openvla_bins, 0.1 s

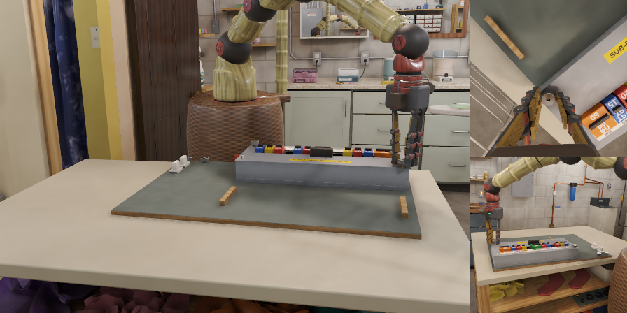R 414 2 1210, 2 97 25, -60 -19 78, 29. Camera 410, -3 -97 -25

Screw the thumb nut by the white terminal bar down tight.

128 128 128 127 85 117 56
